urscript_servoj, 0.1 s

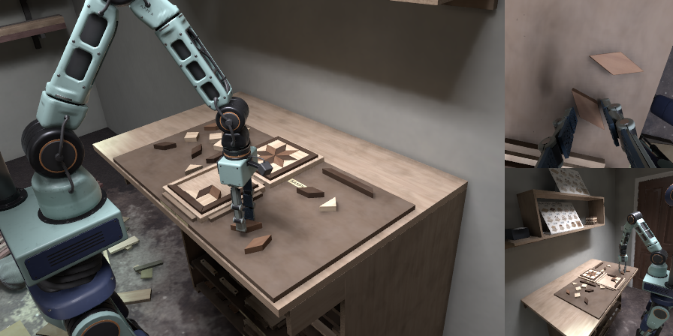R joints 5 31 -23 126 24 28 15, 377 -162 52, -1 0 -100, -88 -48 1, 41. Torso joints 439. Base. Camera -132 -950 736, 49 71 -50, 78 -61 -10
servoj([0.0836, 0.5366, -0.4000, 2.1946, 0.4235, 0.4897, 0.2609])
rq_move(179)
set_torso([0.439])
set_base([0.000, 0.000, 0.0000])

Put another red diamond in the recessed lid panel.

servoj([0.0911, 0.5429, -0.3918, 2.1966, 0.4301, 0.4790, 0.2535])
set_base([0.000, 0.000, -0.0002])
